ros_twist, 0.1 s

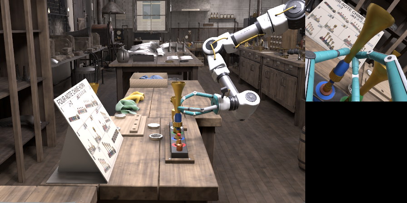R 506 -557 164, 61 -79 -1, -79 -61 8, 8, tips 0 -22 199, 2 3 199, -6 2 198. Base. Camera 1691 -31 471, -86 -47 -22, -48 88 -1

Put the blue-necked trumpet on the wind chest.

twist: {linear: {x: -0.007, y: -0.002, z: -0.009}, angular: {x: 0.00, y: 0.00, z: 0.00}}
gripper: {position: 0.014}
thumb: {thumb_x: 0.000, thumb_y: 0.000, thumb_z: 0.000}
index: {index_x: 0.000, index_y: 0.000, index_z: 0.000}
middle: {middle_x: 0.000, middle_y: 0.000, middle_z: 0.000}
cmd_vel: {linear: {x: 0.000, y: 0.000}, angular: {z: 0.00}}
